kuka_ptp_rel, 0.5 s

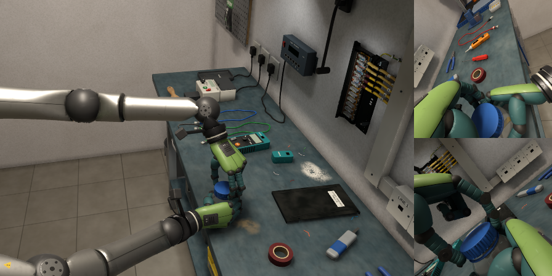R joints 58 -4 -82 36 107 23 38, 768 138 57, 45 88 -15, 89 -43 13, 33, tips 15 16 123, 21 67 124, 4 61 125, -13 66 121, -28 88 110. L joints 77 11 -58 30 87 -67 -50, 753 111 100, 0 -1 -100, -51 86 -1, 52, tips 15 -12 124, 24 -79 125, 6 -80 126, -10 -43 56, -22 -42 51. Camera 554 -650 784, 16 82 -55, 99 -17 3

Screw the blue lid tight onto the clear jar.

R: PTP_REL {A1 0.02, A2 -0.04, A3 -0.05, A4 -0.13, A5 -0.19, A6 -0.01, A7 0.27}
R: GRIP(17.7)
L: PTP_REL {A1 0.03, A2 -0.09, A3 0.00, A4 -0.19, A5 0.01, A6 0.00, A7 -0.09}
L: GRIP(74.7)
L: SET_thumb({thumb_x 0.1, thumb_y 8.4, thumb_z 0.1})
L: SET_index({index_x 0.2, index_y -15.7, index_z -1.1})
L: SET_middle({middle_x 1.2, middle_y -14.8, middle_z -1.0})
L: SET_ring({ring_x 0.5, ring_y 1.6, ring_z 5.5})
L: SET_little({little_x -0.8, little_y 0.3, little_z 3.6})
